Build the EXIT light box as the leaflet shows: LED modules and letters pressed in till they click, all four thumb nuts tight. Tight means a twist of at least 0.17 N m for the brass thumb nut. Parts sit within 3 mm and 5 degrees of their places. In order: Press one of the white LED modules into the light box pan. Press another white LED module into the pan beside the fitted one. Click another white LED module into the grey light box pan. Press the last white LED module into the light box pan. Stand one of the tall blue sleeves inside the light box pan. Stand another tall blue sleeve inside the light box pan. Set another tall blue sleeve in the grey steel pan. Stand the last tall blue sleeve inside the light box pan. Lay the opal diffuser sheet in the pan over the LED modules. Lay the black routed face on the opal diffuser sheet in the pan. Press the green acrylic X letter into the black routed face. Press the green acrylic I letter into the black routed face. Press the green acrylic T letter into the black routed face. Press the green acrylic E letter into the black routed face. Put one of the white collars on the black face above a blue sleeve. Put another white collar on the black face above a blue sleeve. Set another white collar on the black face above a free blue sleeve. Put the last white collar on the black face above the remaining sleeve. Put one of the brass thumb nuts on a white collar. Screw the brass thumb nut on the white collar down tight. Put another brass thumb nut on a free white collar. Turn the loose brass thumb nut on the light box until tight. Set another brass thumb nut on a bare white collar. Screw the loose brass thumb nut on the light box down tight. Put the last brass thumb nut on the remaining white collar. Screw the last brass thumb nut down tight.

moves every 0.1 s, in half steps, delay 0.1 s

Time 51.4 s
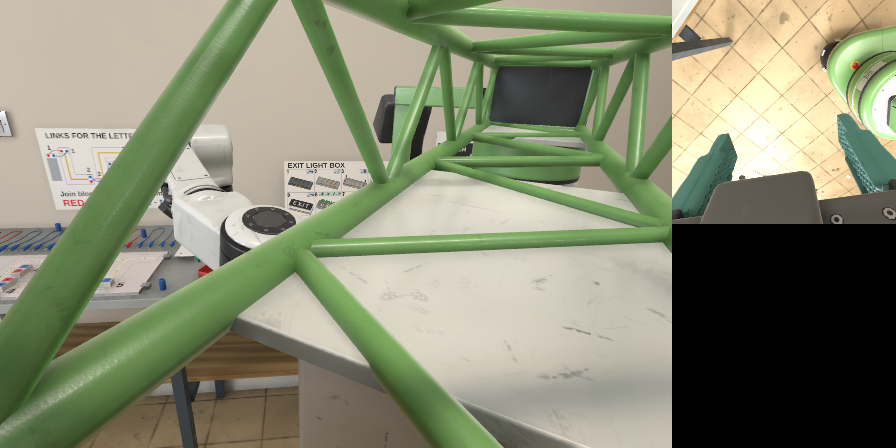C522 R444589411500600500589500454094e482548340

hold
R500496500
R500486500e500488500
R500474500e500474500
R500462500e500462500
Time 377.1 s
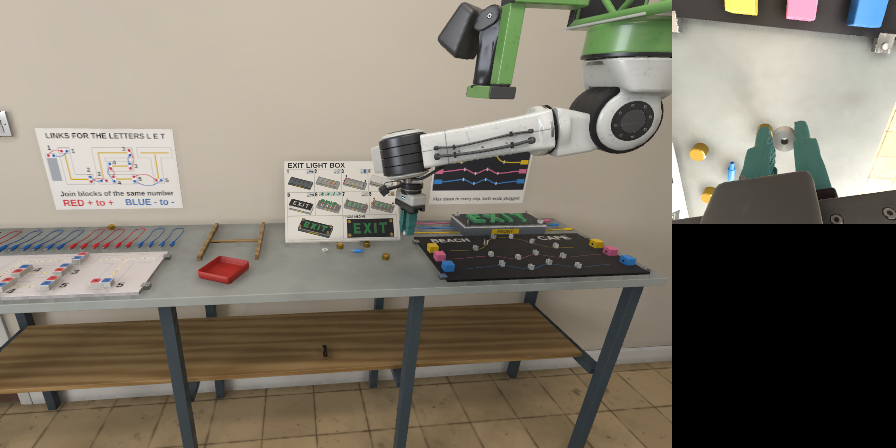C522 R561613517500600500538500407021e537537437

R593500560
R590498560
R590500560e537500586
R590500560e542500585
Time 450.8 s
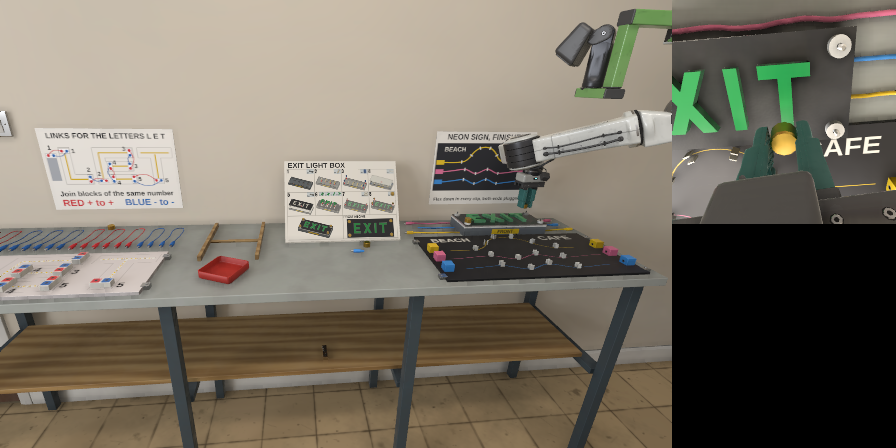C522 R689612587500600500598500521024e642548519

B504477500
B503484500
B501491500
hold
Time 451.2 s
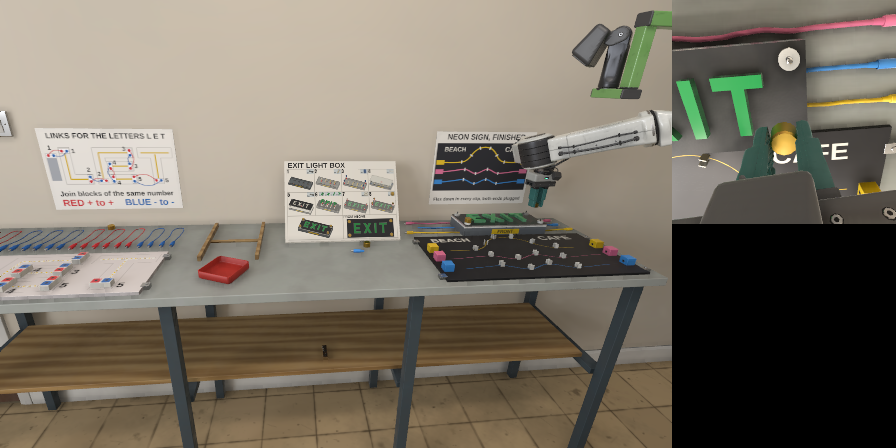C522 R700612590500600500598500521024e653548522

hold
hold
hold
hold
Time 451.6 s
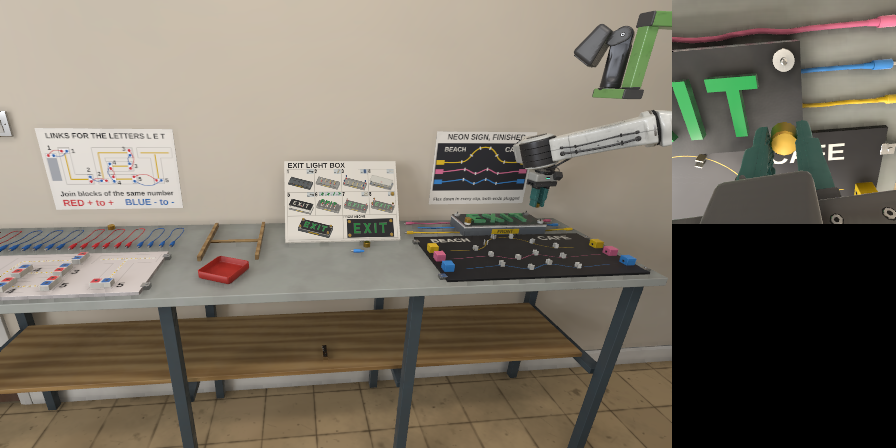C522 R700612590500600500598500521024e654548522

R499498514
R500498530
R499498549
R498498560
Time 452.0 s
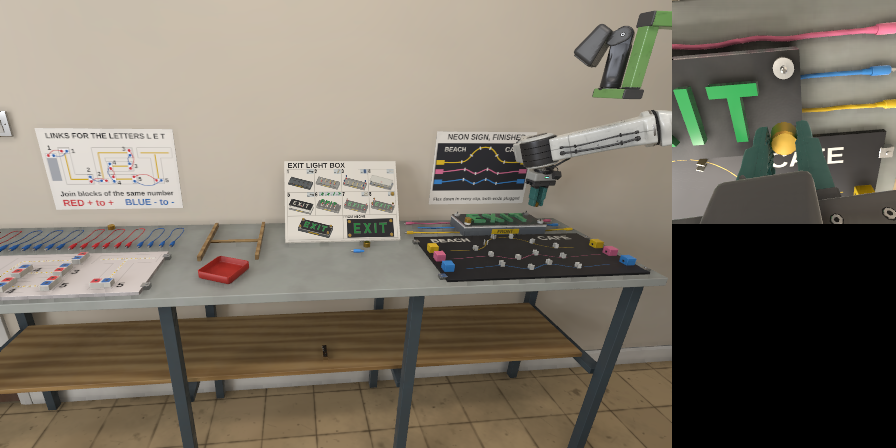C522 R700612593500600500598500521024e655547524

R497498555
R499498539
R499498519
R500498507
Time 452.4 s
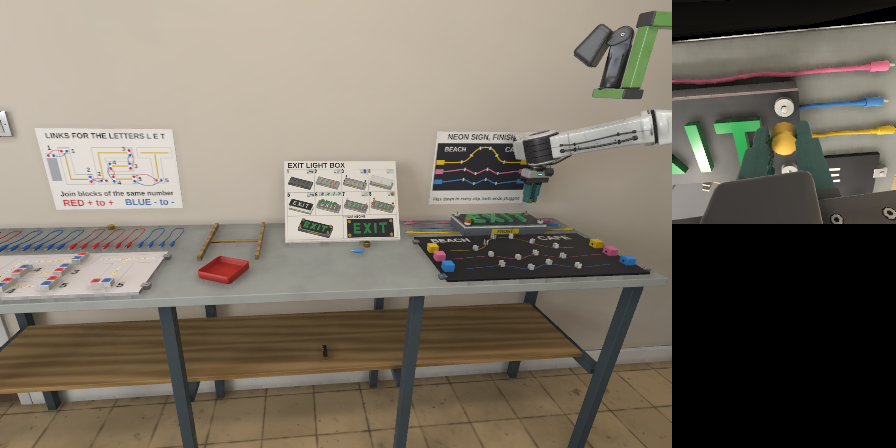C522 R700612604500600500598500521024e660546531

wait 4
R501500498
hold
hold
hold
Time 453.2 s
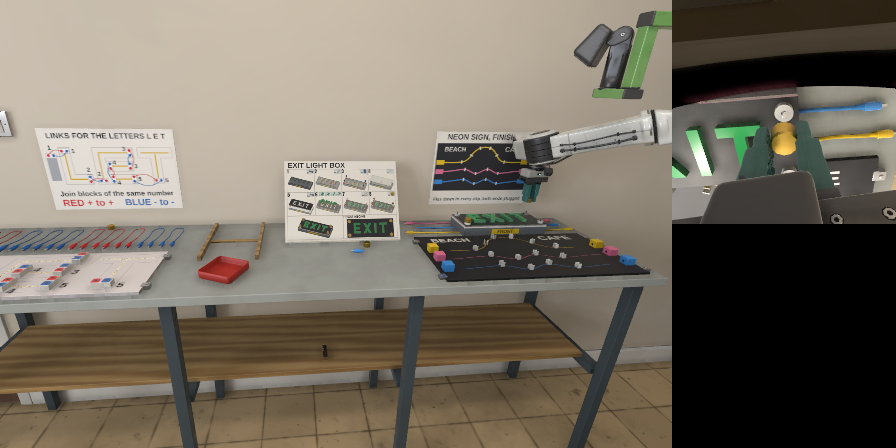C522 R700612605500600500598500521024e661546532

R500506500
R500514500
R501524498e503506500
R501532498
R500532500
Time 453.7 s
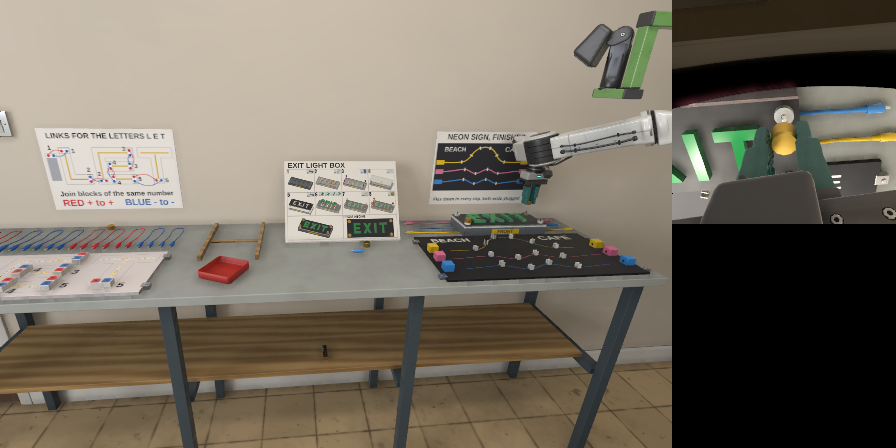C522 R700615605500600500598500521024e661547532

R500526500
R501518498
R501514498
R500510500
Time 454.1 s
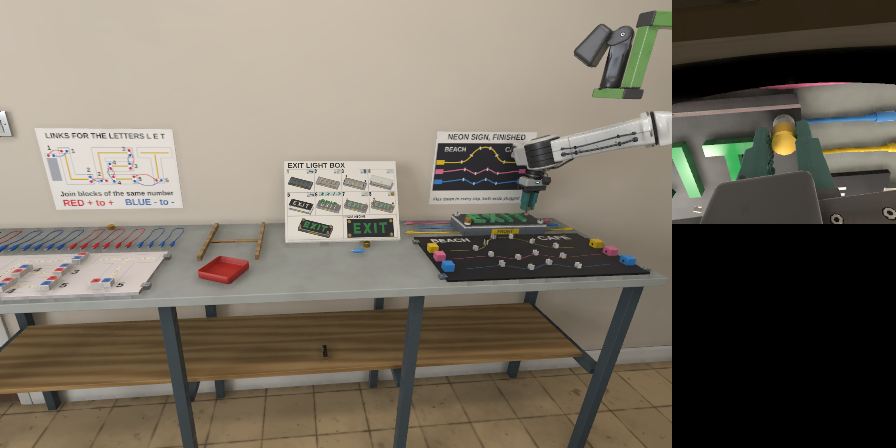C522 R700621604500600500598500521024e663550532

hold
R500500500
R500500500
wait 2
R500500500500546500506
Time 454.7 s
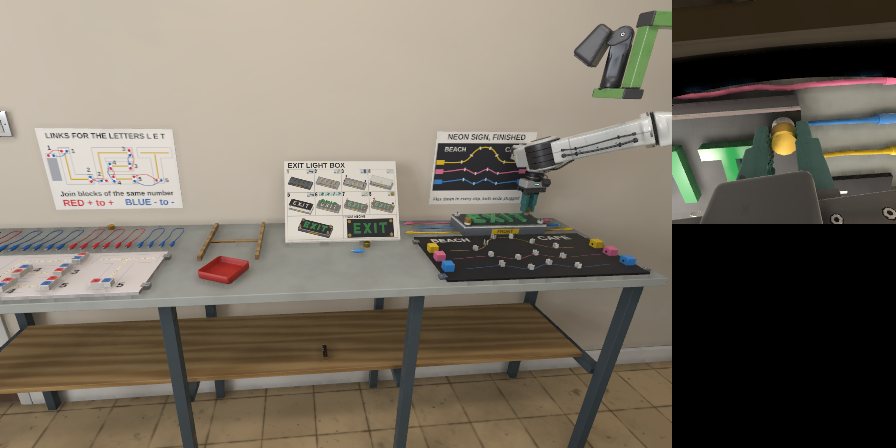C522 R700622604500600500598500521024e663551531

R500500500500592500500e497482508
R500500500500610500500
R500500500500612500500
R502500501500614500500e498484506
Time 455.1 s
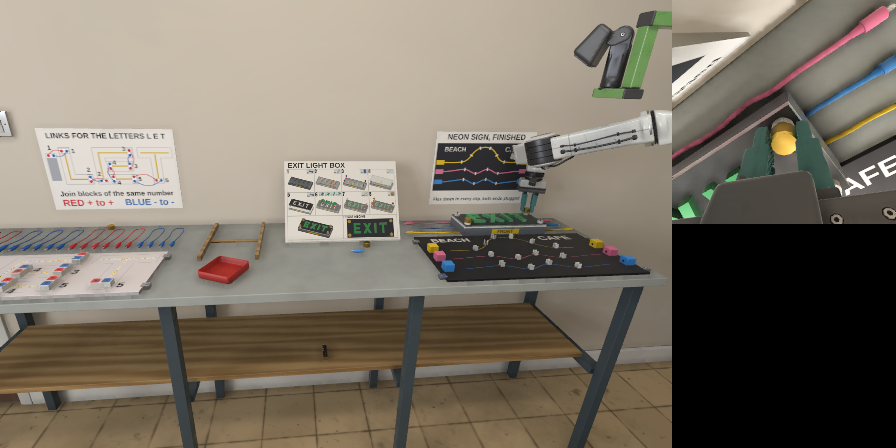C522 R700622604500600500591500459024e662548532

R502500501500614500500
R503502500500614500500
R503502500500608500510e498486503
R503502500500582500507
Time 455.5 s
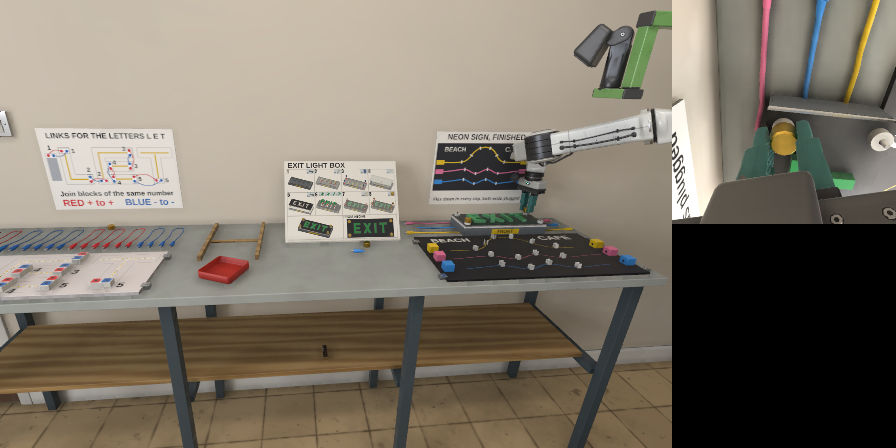C522 R700622605500600500530500405028e662546533

R498498499500544500500
R498498499500478500500
R498498499500420500500e501508498
R500500500500392500500
